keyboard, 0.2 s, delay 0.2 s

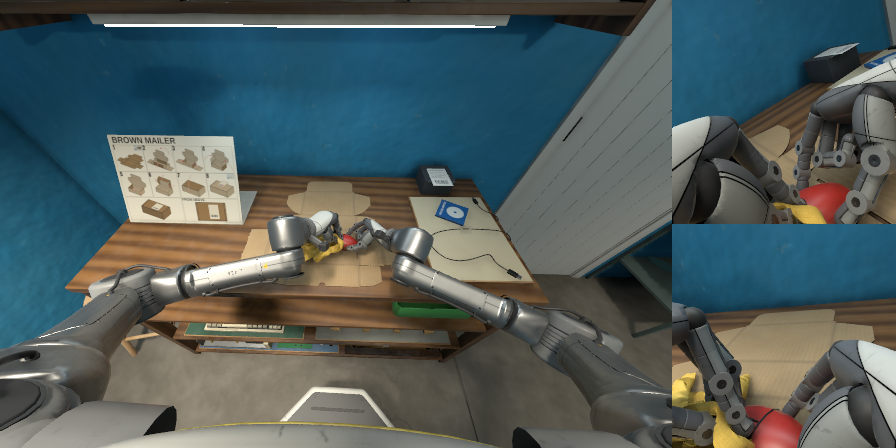R 44 581 457, -71 70 3, 3 -1 100, 26, tips 14 25 133, 14 85 136, 7 48 68, -11 47 60. L 3 560 453, 32 94 12, -38 24 -89, 0, tips 18 -45 134, 27 -55 136, 7 -51 135, -11 -46 128. Base. Head 3 47. Camera 1430, 0 74 68, 100 0 0

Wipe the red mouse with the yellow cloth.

R> x15 thumb 1 -1 0 L> r1 w1 k1 l1
